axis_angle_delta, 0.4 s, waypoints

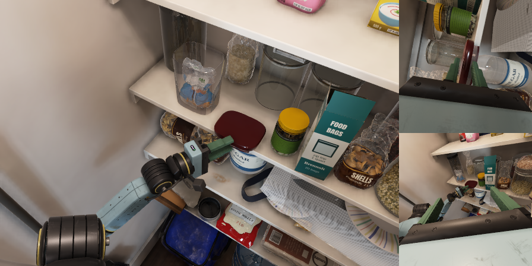R 350 8 357, 13 95 -29, 99 -15 -5, 110. L 381 478 12, 96 27 1, 1 0 -100, 28. Camera 195 28 687, 14 59 -79, 98 -22 1

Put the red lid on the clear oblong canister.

right position: 0.0 0.0 0.0
left position: 0.6 0.5 -0.2; rotation: -0.30 0.67 -0.67 0.1
